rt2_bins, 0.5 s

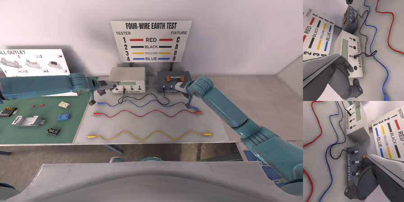R 515 -199 92, 23 -36 -90, 77 64 -6, 15, tips 17 26 106, 17 68 108, 7 44 74. L 537 272 91, 27 32 -91, -65 76 7, 14, tips 18 -26 106, 17 -68 108, 7 -43 74. Base. Head -1 56. Camera 126 -1 589, 56 -1 -83, -1 -100 0

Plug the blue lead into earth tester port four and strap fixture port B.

0 110 96 122 130 124 57 214 128 128 128 128 128 128 128 128 128 116 156 122 126 125 185 217 128 128 128 128 128 128 128 128 128 128 128 128 128 128
